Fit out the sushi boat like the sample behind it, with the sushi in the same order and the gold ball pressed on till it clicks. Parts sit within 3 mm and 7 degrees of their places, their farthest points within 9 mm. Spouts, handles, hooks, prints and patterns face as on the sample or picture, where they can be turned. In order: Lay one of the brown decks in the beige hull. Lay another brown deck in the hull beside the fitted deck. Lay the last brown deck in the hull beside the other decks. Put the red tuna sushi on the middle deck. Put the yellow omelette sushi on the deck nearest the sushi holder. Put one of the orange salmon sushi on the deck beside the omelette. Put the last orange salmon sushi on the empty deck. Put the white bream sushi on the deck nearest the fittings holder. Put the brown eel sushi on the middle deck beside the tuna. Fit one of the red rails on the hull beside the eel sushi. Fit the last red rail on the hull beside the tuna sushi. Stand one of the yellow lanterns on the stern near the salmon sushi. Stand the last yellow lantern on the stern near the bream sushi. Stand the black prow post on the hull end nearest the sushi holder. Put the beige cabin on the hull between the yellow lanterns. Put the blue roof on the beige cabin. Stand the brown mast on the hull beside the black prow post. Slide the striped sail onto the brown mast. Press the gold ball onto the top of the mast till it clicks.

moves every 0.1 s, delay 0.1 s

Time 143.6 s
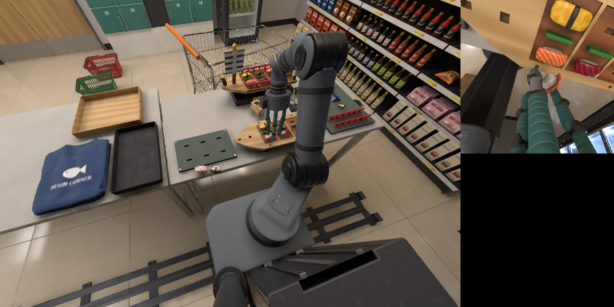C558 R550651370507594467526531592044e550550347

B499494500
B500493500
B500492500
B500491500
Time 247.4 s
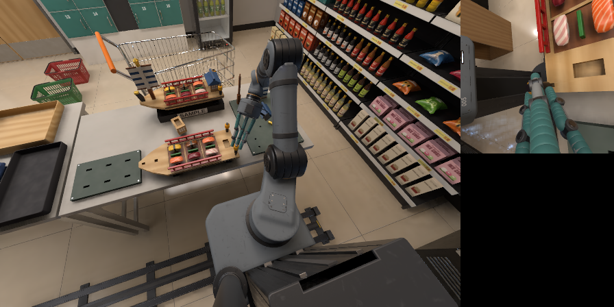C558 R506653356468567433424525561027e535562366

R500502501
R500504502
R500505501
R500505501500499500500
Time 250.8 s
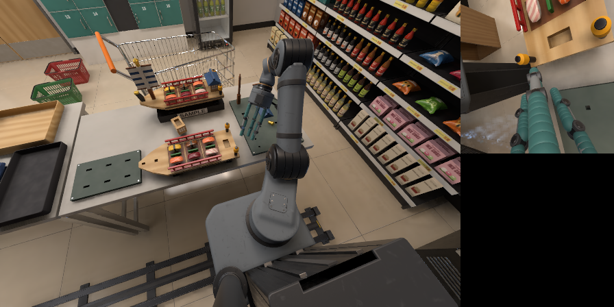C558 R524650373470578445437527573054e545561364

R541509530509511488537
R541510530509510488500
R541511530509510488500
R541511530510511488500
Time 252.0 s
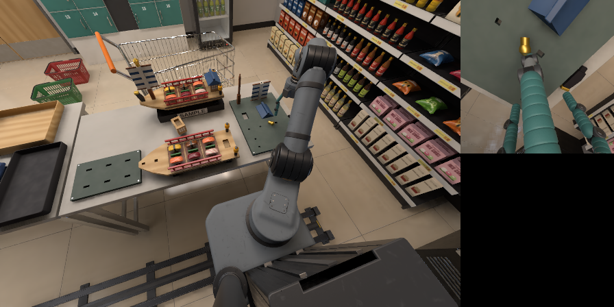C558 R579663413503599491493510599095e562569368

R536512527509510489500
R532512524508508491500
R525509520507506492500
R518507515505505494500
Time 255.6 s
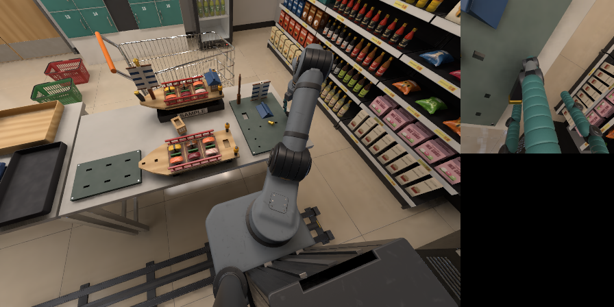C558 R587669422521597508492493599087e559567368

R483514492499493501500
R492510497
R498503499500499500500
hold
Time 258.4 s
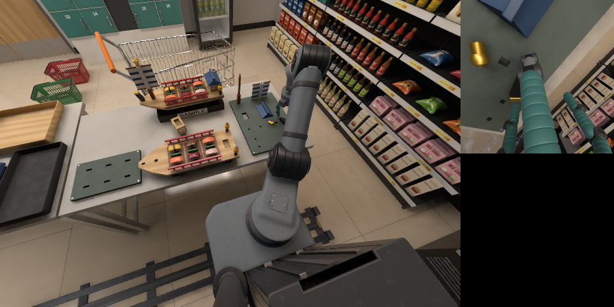C558 R581669419520598509488494599097e556565366

R497485497499510506460
R499490498498513508460
R499493498499515510460
R500496498499516510460
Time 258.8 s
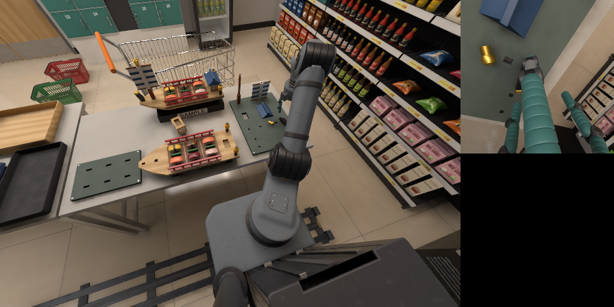C558 R580665418510599504506495600082e559564365

R500496497499516510462
R499497498499516510500
R500497498499516509500
R500498498499515509500
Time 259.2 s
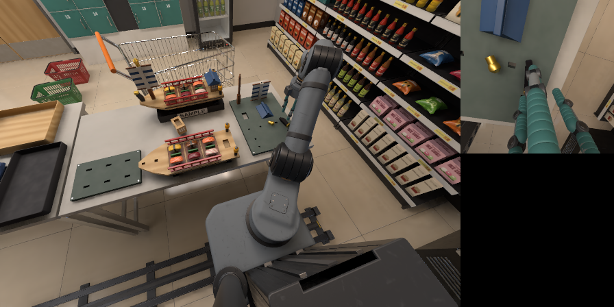C558 R580663417494600502534500594044e565567365

R500498498499515510500
R499499498499516510500
R500499498499516510500
R500499498499516509500
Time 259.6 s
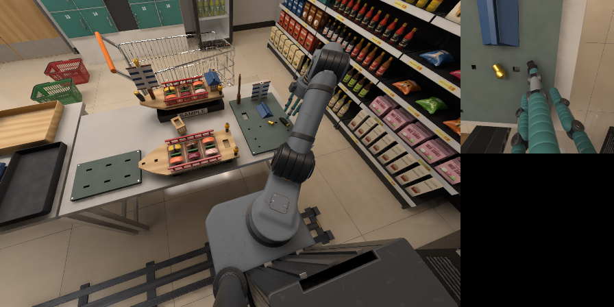C558 R580663417482598503552507585044e571569364

R500499498499516509500
R499500498499515510500
R499499498499515510500
R500499498499516510500
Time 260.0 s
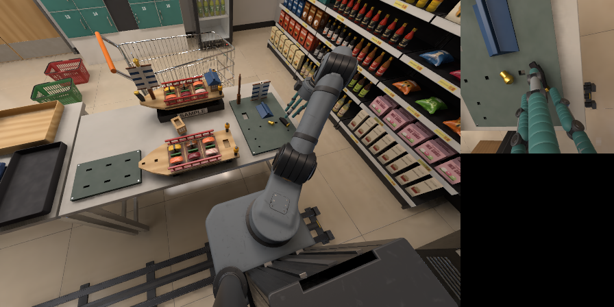C558 R580662416469595507569518570044e577571363

R500499498499516509500
R499499498499515509500
R499498499499515510500
R500499498499516510500
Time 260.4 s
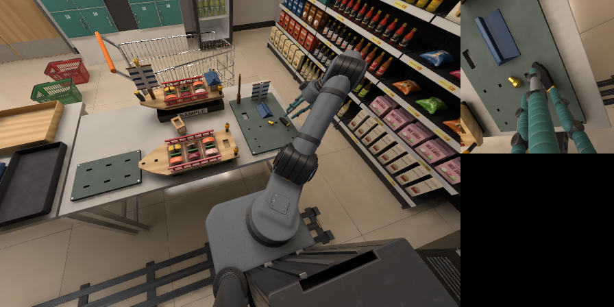C558 R579662415458590514581530551044e582571360

R501499498499516509500
R500498498499516509500
R500498499499515510500
R500499499499515510500
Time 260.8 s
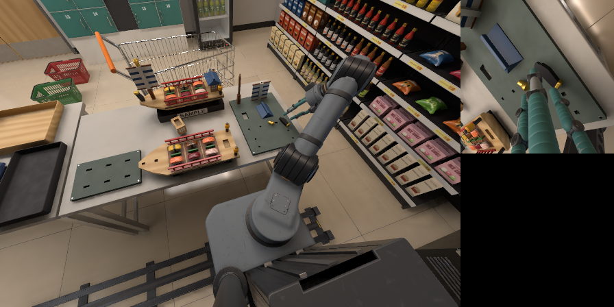C558 R579661415450583524585543530044e586570357

R500499498499516510500
R499499498499516509500
R499499498499515509500
R500499499499515509500
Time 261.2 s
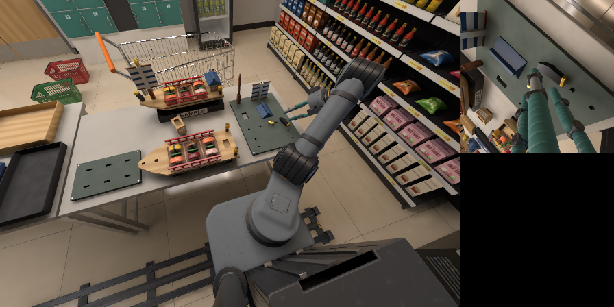C558 R579660414446576536583555509044e588569353

R501498499499516509500
R500498498499516510500
R500499498499515510500
R500500499499515510500
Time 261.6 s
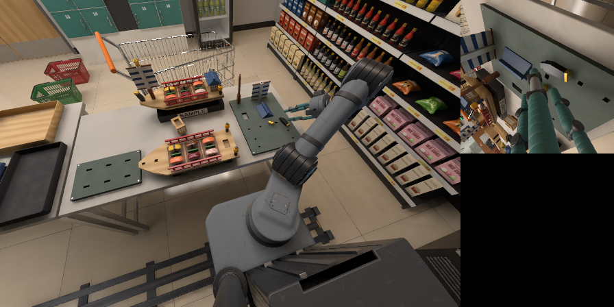C558 R580660413445568548573567488044e590568350

R500500499499515509500
R500501498499515509500
R500501498499516509500
R500502498498516510500
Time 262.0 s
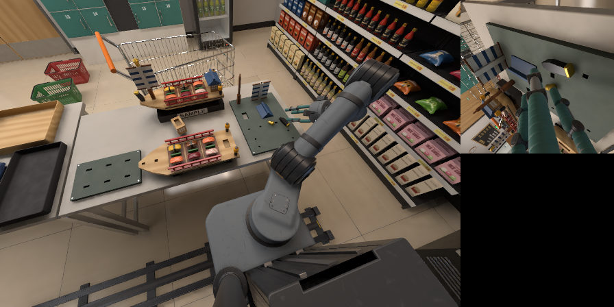C558 R580660413450561561556577469044e591567347

R500504499498515510500
R500505499499515509500
R500505498499515509500
R501505498499515509500
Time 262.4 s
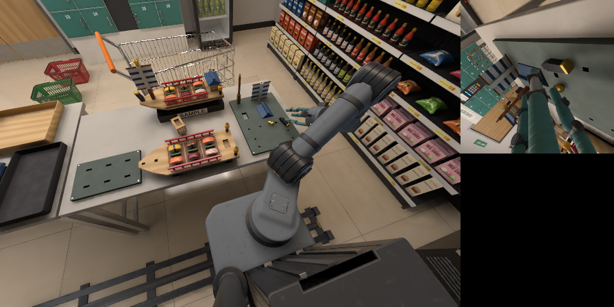C558 R580662412457555571535583457044e592568345

R501505499499513508500
R501505499499509505500
R500503499500505503500
hold
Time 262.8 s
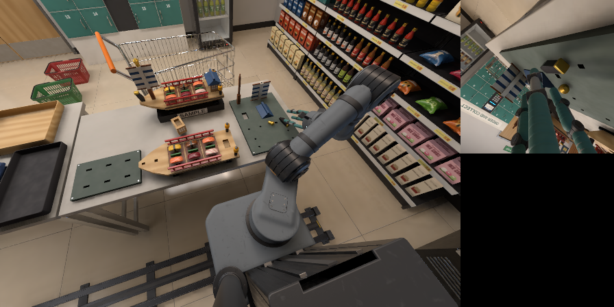C558 R580664412462553576524585453044e593570345

hold
R500500500499500500500
hold
hold
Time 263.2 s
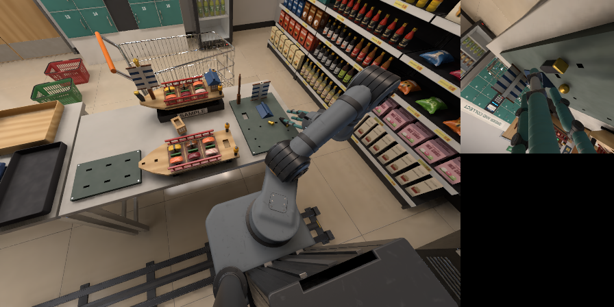C558 R580664412462553576523585452044e593569345

hold
hold
R499511501500501500500
R499522502500502499500
R499523502
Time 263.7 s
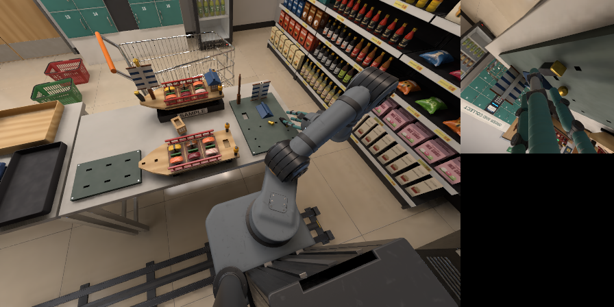C558 R580669412463553576523585452044e594573346

R499517501e507513506
R500509499e506507503
R500503499
hold
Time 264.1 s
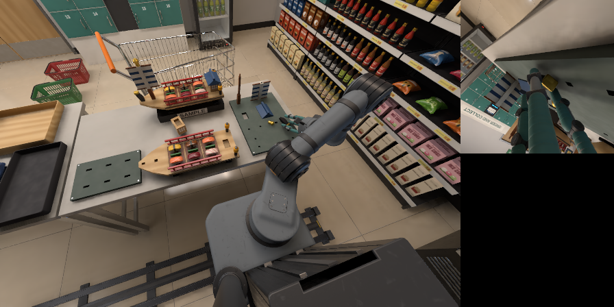C558 R580673412464553576523585452044e596577348

R499500500499500500460
R500500500499500500460
R500500500500500500460
R500500500500500500461
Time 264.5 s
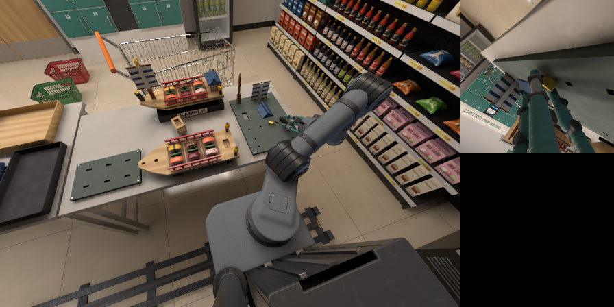C558 R580673412464554576523584451029e596577348

hold
hold
hold
hold
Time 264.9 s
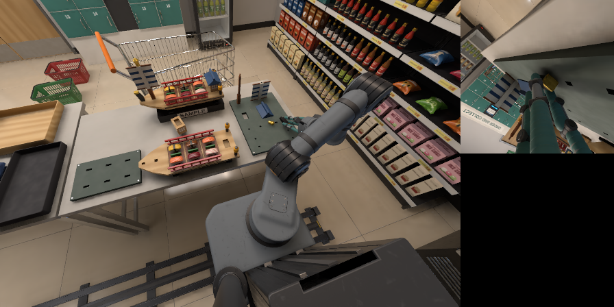C558 R580673412464554576523584451025e595576348

hold
hold
hold
hold
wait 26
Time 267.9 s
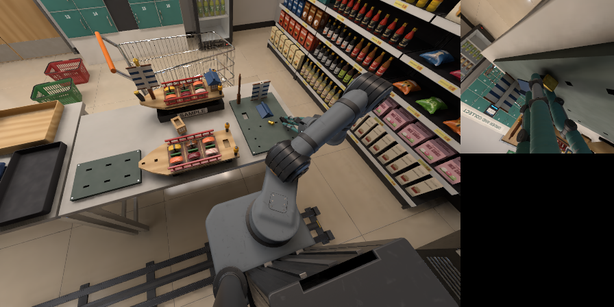C558 R580673412464554576523584451025e596576348

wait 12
R500499500
R500490500
R500480500
R499471499497501498500
R498465497493502496500
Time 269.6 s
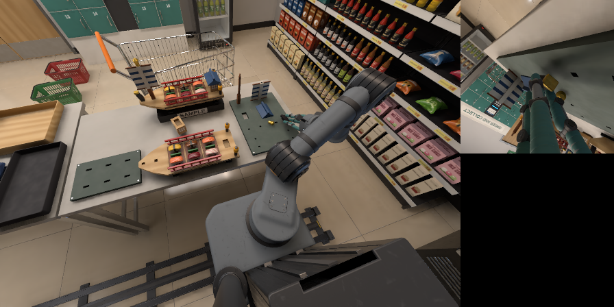C558 R579664411466557574524582448025e591568346

R495457496489502494500
R493451496487502493500
R493448495486503493500
R495450495486504493500
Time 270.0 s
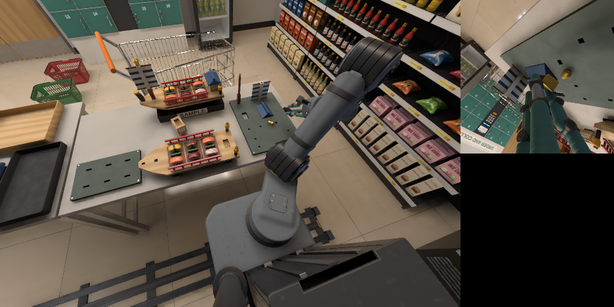C558 R577645409474572564529569434025e569547336

R498460496489503494500
R499472498493502496500
R500485500496501498500
hold
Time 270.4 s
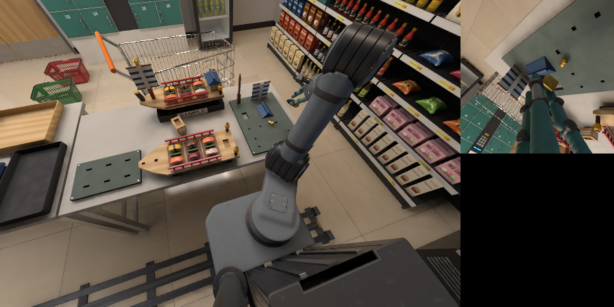C558 R576632408482581556531558425025e557541329

hold
hold
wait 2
B500501500
B500503500
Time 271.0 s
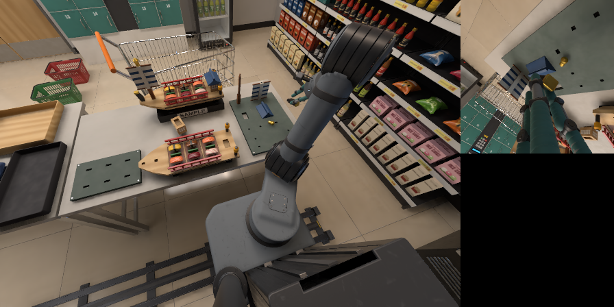C558 R576632408482581556531558425025e557541329

B500505500
B500506500
B500507500
B500508500
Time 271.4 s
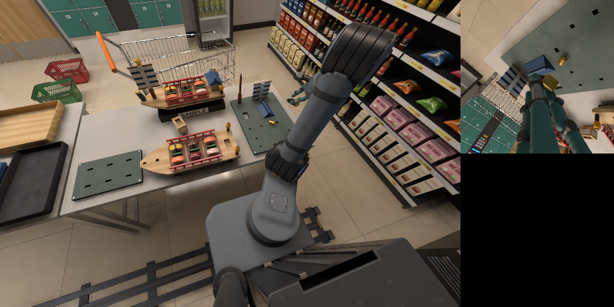C558 R576632408482581556531558425025e557541329

B500509500
B500510500
B500510500
B500510500
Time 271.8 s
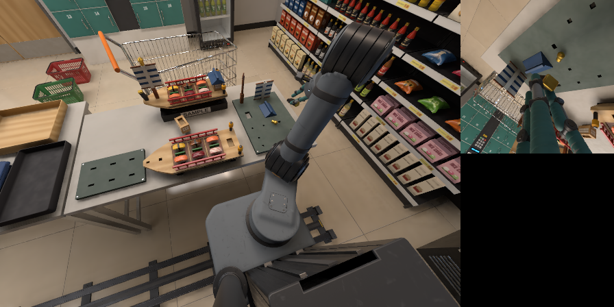C558 R576632408482581556531558425025e557541329

B500509500
B500509500
B500509500
B500508500
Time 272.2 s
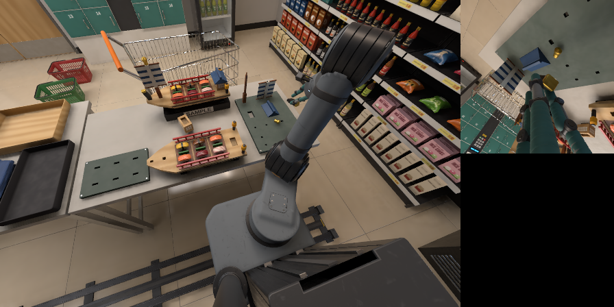C558 R576632408482581556531558425025e557541329

B500506500
R500500500 B500505500
B500503499
B500502500
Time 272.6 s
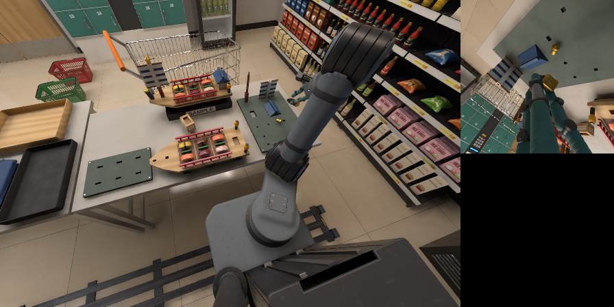C558 R576632408482581556531558425025e557541329

hold
B500501500
B501503499
B501505500
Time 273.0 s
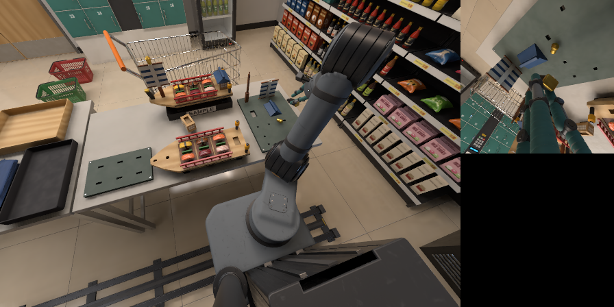C558 R576632408482581556531558425025e557541329

B499506500
B499507500
B501508500
B501509500
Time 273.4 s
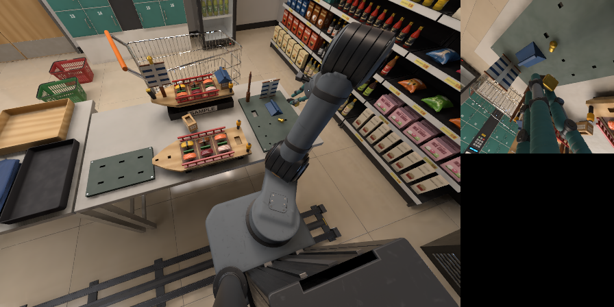C558 R576632408482581556531559425025e556541330

B500510500
B500510500
B500510500
B500510500
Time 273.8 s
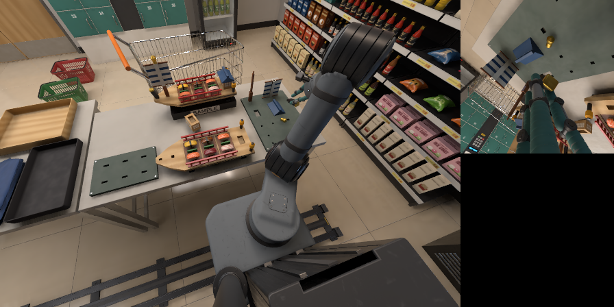C558 R576632408482581556531558425025e557541329

B500509500
B500508500
B500508500
B500507500
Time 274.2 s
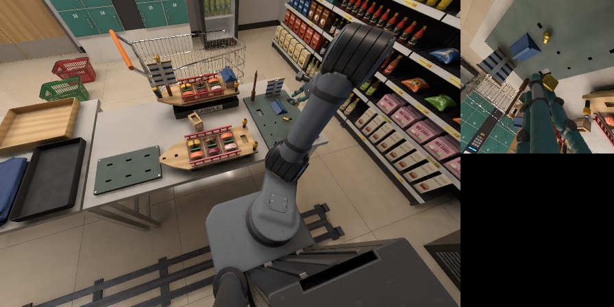C558 R576632408482581556531558425025e557541329

B500505500
hold
B500501500
hold
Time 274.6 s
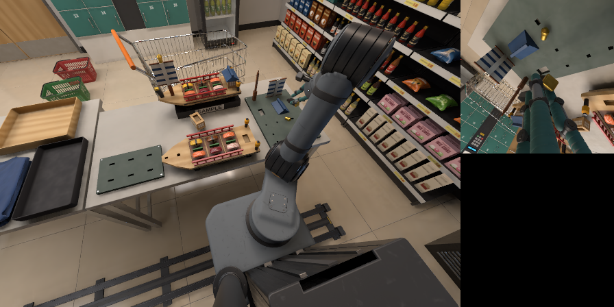C558 R576632408482581556531558425025e557541329

B500502500
B500504500
B500505500
B500506500
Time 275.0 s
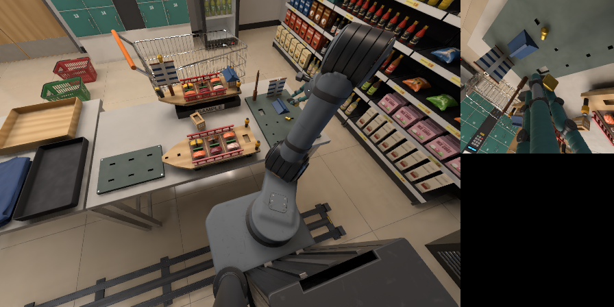C558 R576632408482581556531558425025e557541329

B500507500
B500509499
B500510499
B500510500
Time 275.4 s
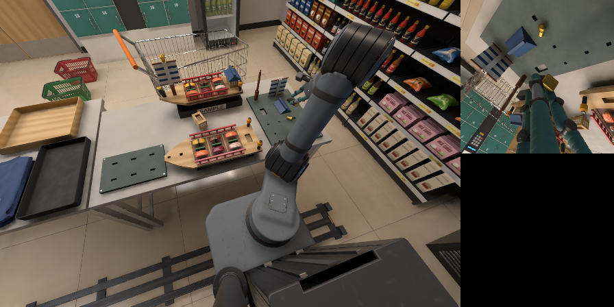C558 R576632408482581556531558425025e556541329

B500510500
B500510500
B500509500
B500509500
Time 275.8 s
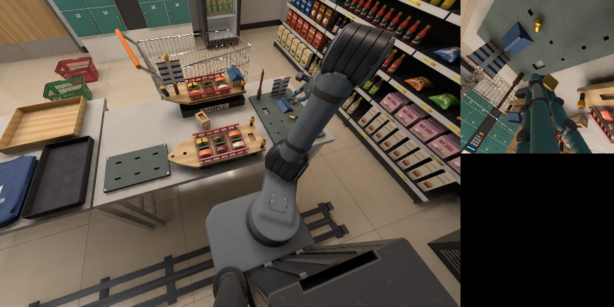C558 R576632408482581556531558425025e557541329

B500508500
B500507500
B500506500
B500505500
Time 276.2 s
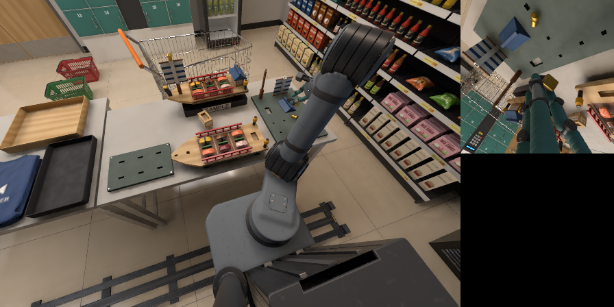C558 R576632408482581556531558425025e557541329

hold
hold
B500501500
B500502500
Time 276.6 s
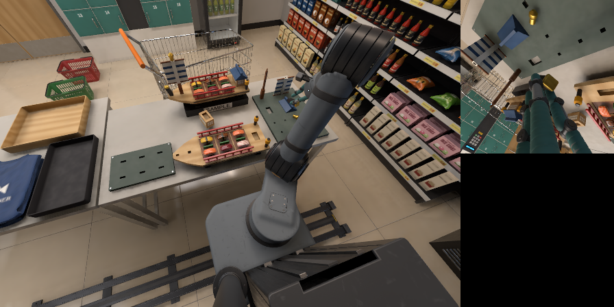C558 R576632408482581556531558425025e557541329

B500504500
B500505500
B500507500
B500508500
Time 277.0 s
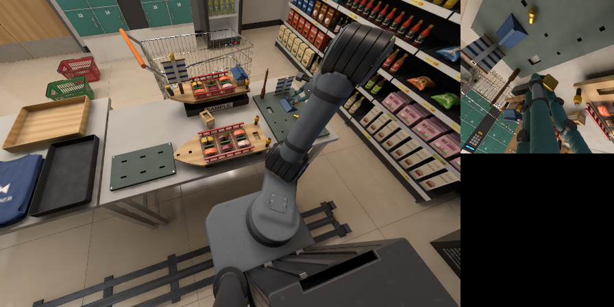C558 R576632408482581556531558425025e557541329

B500509500
B500509500
B500510500
B500510500
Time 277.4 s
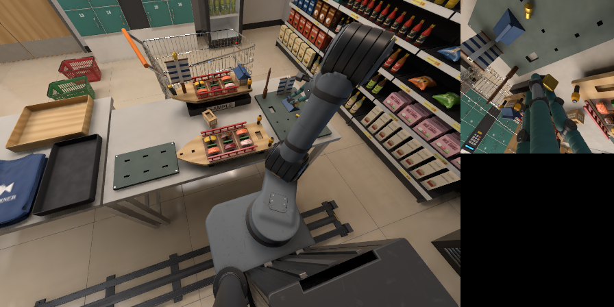C558 R576632408482581556531558425025e557541329

B500510500
B500509500
B500509500
B500508500
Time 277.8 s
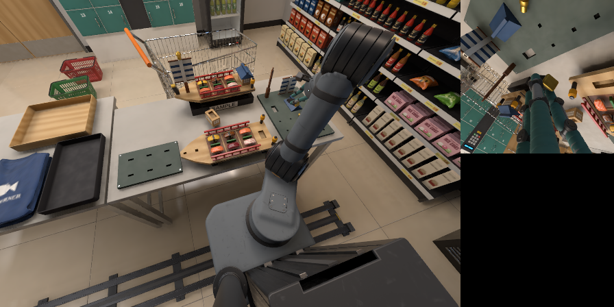C558 R576632408482581556531558425025e557541329

B500507500
B500506500
B500505500
B500503500
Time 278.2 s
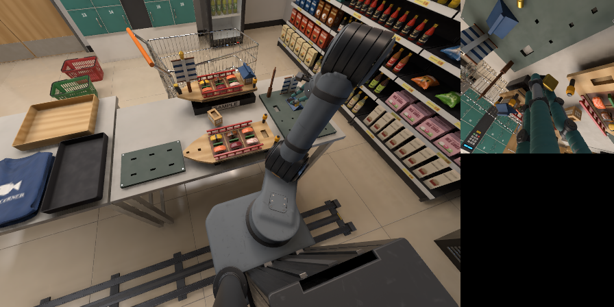C558 R576632408482581556531558425025e557541329

hold
B500501500
B500503500
B500506500
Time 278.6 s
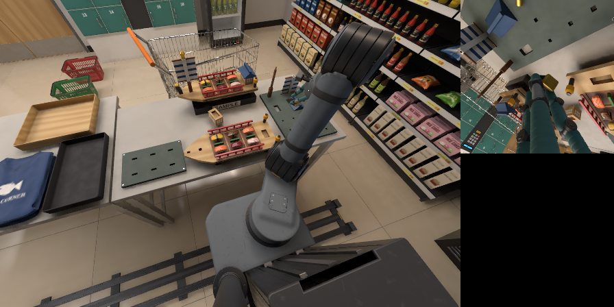C558 R576632408482581556531558425025e557541329

B500508500
B500509499
B500509499
B500508500
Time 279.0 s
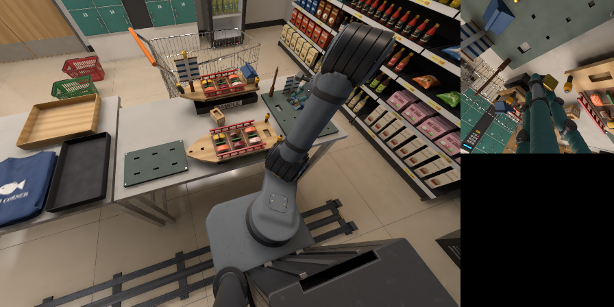C558 R576632408482581556531558425025e557541329

B500506500
B500503500
hold
hold
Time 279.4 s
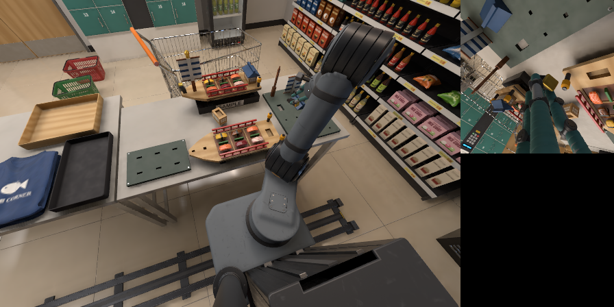C558 R576632408482581556531558425025e557541329

R487500496497501499500
R473499490494501497500
R459499486492502495500
R453499483490502494500
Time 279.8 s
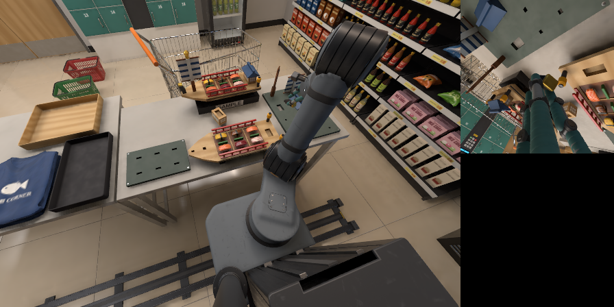C558 R565632404486585550532552420025e547539326

R450499482489502494500
R449499482489503494500
R449500482488503494500
R449500482488502494500
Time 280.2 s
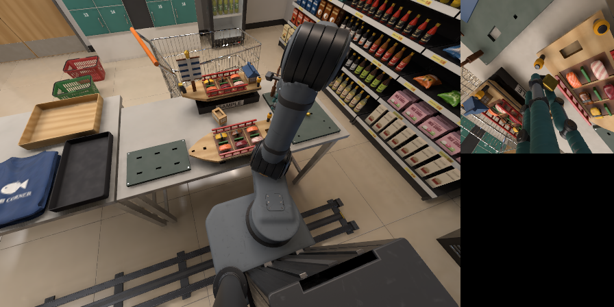C558 R546632397495592538532538413025e528538320

R450500483488502494500
R450501482489503494500
R449503482489503494500
R449505483489503495500
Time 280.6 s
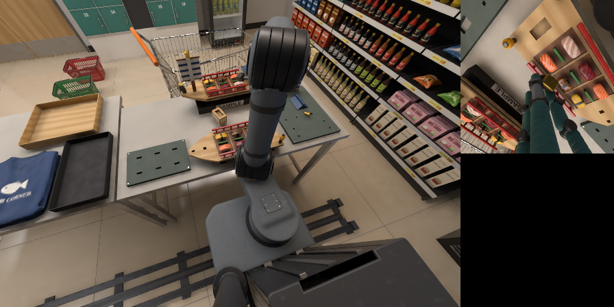C558 R524632389505598522532519407025e513538320

R450506483489503495500
R450507483489503494500
R449508483489503494500
R450510483488502494500
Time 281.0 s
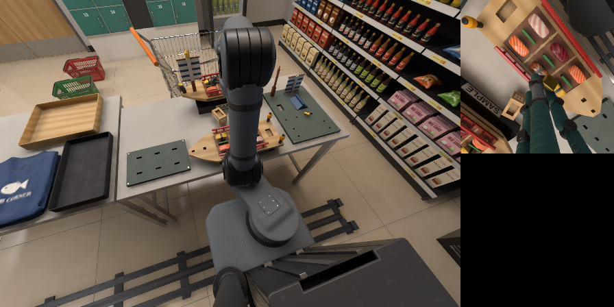C558 R502634382515599504528500404025e500541326

R450510483488502495500
R450509483489503495500
R450509482489503494500
R451511482489503494500
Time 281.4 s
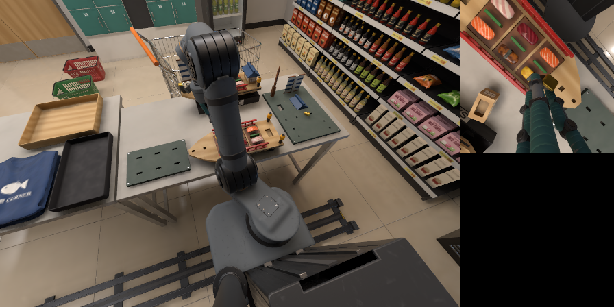C558 R477639373525595484523478405025e484549336

R452516483487503495500
R455520484486503495500
R462523486487503496500
R470523488488503497500
